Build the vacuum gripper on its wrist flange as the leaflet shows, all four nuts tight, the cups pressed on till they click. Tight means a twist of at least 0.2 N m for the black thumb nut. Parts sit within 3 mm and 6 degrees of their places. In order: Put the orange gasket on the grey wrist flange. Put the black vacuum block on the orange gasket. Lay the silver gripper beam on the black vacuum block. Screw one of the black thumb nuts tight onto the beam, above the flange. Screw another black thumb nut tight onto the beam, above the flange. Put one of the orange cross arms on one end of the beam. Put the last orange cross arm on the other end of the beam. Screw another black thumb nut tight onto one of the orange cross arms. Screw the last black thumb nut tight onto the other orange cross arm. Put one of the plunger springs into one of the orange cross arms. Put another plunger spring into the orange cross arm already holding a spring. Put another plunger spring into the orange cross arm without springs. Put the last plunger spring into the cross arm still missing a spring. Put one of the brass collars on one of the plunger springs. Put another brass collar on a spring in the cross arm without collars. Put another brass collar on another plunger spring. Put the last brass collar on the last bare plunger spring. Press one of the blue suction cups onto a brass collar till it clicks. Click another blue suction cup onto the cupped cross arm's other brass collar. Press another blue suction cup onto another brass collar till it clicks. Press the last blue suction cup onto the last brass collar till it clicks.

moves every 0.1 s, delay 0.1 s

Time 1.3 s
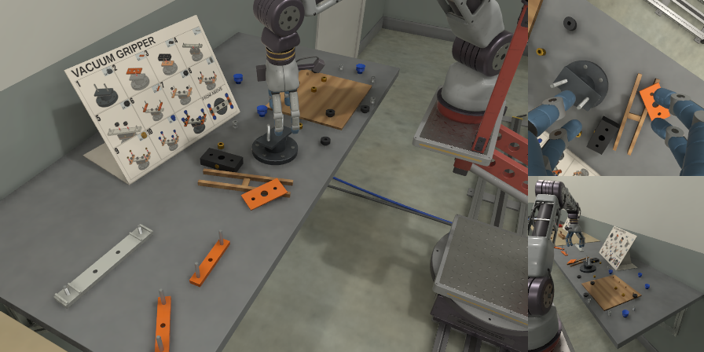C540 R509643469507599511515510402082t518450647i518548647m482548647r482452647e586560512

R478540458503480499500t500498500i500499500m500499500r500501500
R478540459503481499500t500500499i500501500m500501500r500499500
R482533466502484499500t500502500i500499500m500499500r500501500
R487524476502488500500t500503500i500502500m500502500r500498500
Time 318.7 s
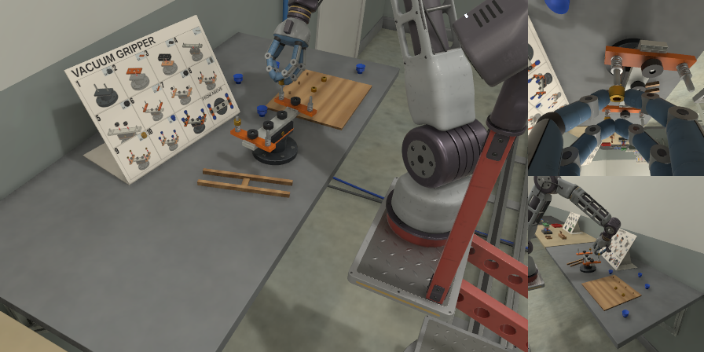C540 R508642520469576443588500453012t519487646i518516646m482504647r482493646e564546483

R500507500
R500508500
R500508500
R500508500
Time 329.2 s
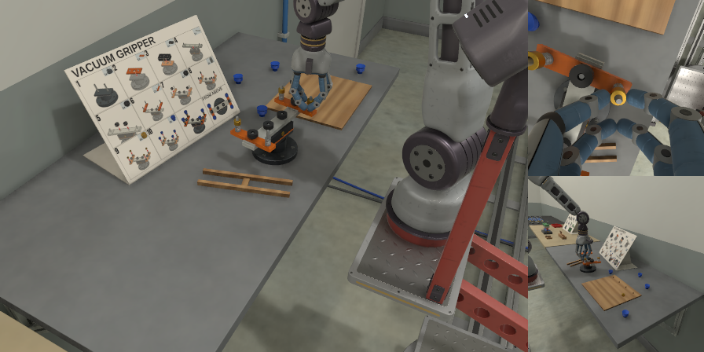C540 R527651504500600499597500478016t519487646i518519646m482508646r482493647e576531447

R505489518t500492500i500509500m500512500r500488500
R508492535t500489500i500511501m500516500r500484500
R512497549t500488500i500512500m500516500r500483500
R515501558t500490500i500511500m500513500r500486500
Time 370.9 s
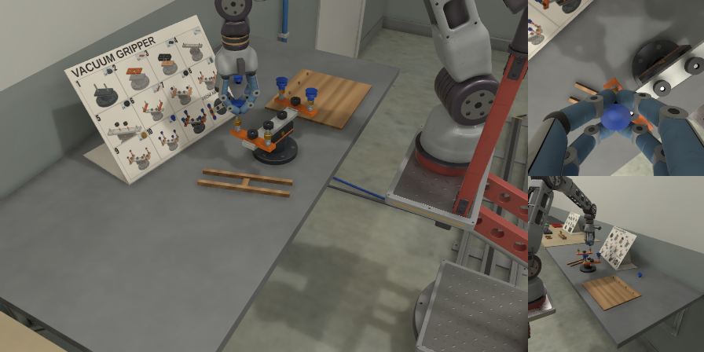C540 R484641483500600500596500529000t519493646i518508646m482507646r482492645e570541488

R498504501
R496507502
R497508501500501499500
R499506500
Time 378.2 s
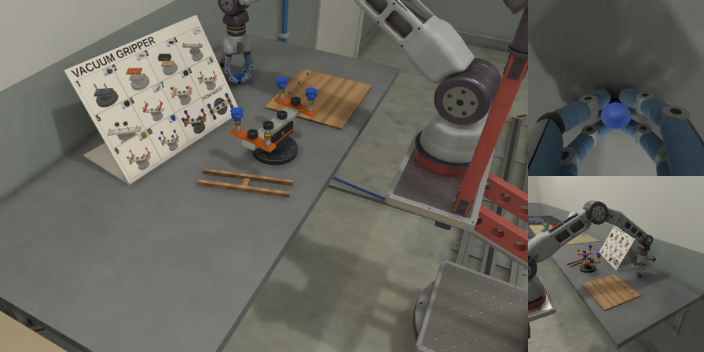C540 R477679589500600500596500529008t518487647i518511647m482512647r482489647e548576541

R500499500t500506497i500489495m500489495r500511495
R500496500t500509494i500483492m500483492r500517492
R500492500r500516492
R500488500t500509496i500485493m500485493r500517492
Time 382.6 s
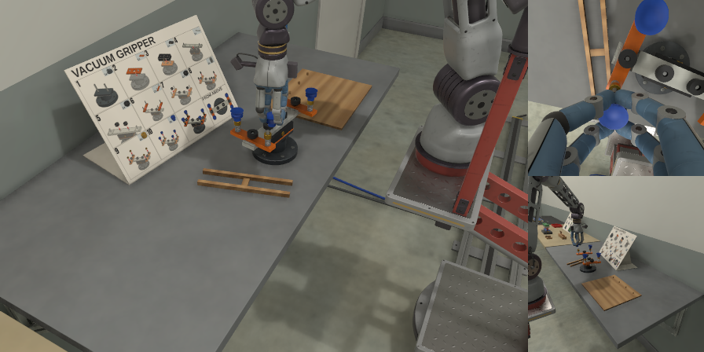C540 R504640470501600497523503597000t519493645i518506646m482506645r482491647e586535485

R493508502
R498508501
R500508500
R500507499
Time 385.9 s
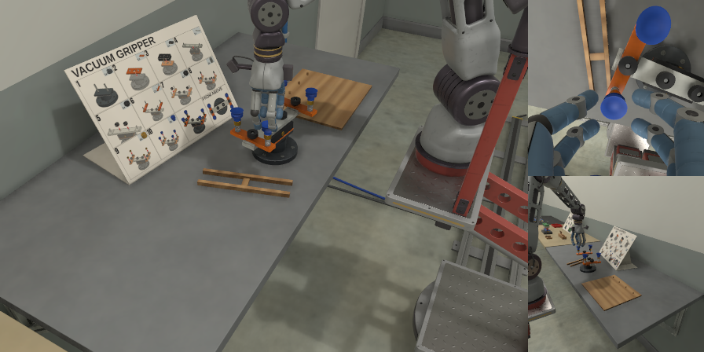C540 R502641470502600497523503597034t518475647i518525647m482525647r482474646e583536485

R519456499
R526457498501500501500
R529460498501500501500
R527464498502500500500
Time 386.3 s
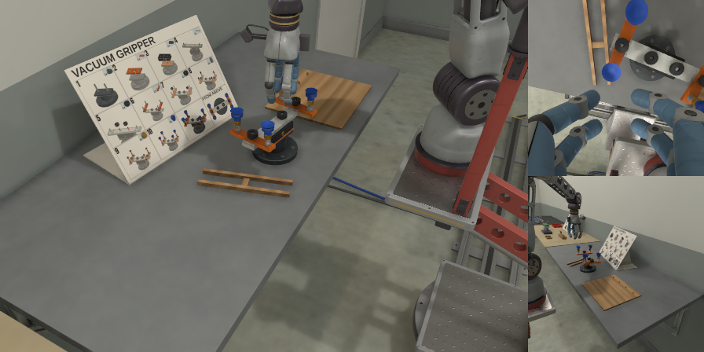C540 R509625470500600498523502597032t518476647i518524647m482524646r482476646e597532486

R521473499
R514482499
R507491499
hold
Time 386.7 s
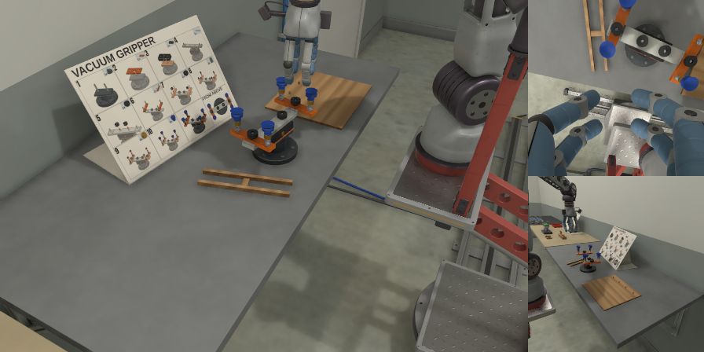C540 R519612469500600500523500597032t518476647i518524647m482524646r482476646e609530488

hold
R500500500500500500500
hold
hold
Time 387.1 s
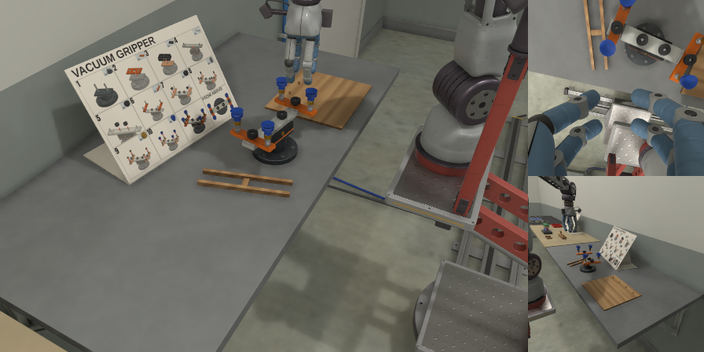C540 R519612469500600500523500597032t518476647i518524647m482524646r482476646e609529488

hold
hold
hold
hold
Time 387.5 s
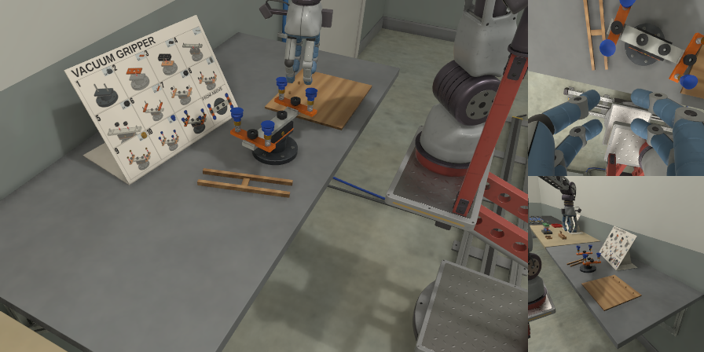C540 R519612469500600500523500597032t518476647i518524647m482524646r482476646e609529488

done
